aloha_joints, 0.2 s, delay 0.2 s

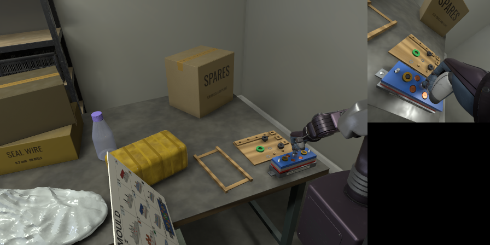R joints 122 50 -125 129 60 -63 87, 466 -142 84, 1 0 -100, 100 2 1, 0, tips 17 37 67, 15 38 104, 5 36 62, -9 34 56, -18 32 50. Torso joints 481. Base. Camera -256 405 741, 84 -14 -52, -20 -98 -7
[2.126, 0.866, -2.178, 2.255, 1.046, -1.092, 1.516, 0.00, 0.017, 0.037, 0.067, 0.015, 0.038, 0.104, 0.005, 0.036, 0.062, -0.009, 0.034, 0.056, -0.018, 0.032, 0.050, 0.481, 0.000, 0.000, 0.000]

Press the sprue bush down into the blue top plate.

[2.098, 0.867, -2.188, 2.255, 1.017, -1.087, 1.528, 0.00, 0.018, 0.037, 0.067, 0.014, 0.041, 0.105, 0.005, 0.036, 0.062, -0.009, 0.034, 0.056, -0.019, 0.033, 0.050, 0.481, 0.000, 0.000, 0.000]
